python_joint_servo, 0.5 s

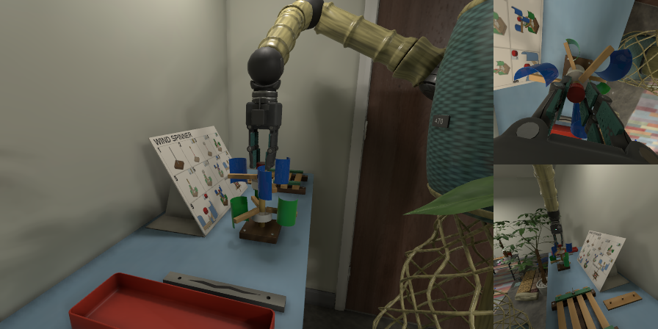R joints 124 19 53 114 -68 -56 1, 623 40 207, 2 2 -100, -98 22 -1, 28. Torso joints 697. Base. Camera 565 651 344, 16 -96 -23, -99 -16 0
arm.servo_j([2.158, 0.327, 0.930, 1.992, -1.181, -0.979, 0.021])
arm.gripper.move(0.028)
torso.move(0.697)
base.move(0.000, 0.000, 0.000)

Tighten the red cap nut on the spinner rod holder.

arm.servo_j([2.282, 0.219, 0.777, 1.991, -1.019, -0.829, 1.021])
arm.gripper.move(0.000)
